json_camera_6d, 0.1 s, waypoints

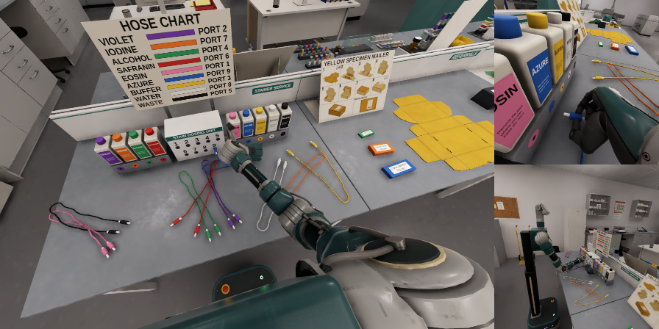R 18 -60 841, -11 10 99, 97 -19 13, 2, tips 17 35 106, 18 58 108, 6 45 62, -10 43 56, -22 42 51. Base. Head -15 56. Camera 1512, 0 -56 -83
{"arm": {"position": [0.018, -0.060, 0.841], "rotation": [-0.201, -0.977, 0.076, 0.973, -0.190, 0.127], "gripper": 0.002, "thumb": [0.017, 0.035, 0.106], "index": [0.018, 0.058, 0.108], "middle": [0.006, 0.045, 0.062], "ring": [-0.010, 0.043, 0.056], "little": [-0.022, 0.042, 0.051]}, "base": [0.000, 0.000, 0.000], "head": [-0.262, 0.978]}

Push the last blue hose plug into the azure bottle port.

{"arm": {"position": [0.018, -0.059, 0.841], "rotation": [-0.201, -0.977, 0.076, 0.973, -0.190, 0.127], "gripper": 0.000, "thumb": [0.018, 0.041, 0.102], "index": [0.019, 0.052, 0.105], "middle": [0.006, 0.045, 0.062], "ring": [-0.010, 0.043, 0.056], "little": [-0.021, 0.041, 0.052]}, "base": [0.000, -0.001, 0.000], "head": [-0.266, 0.977]}
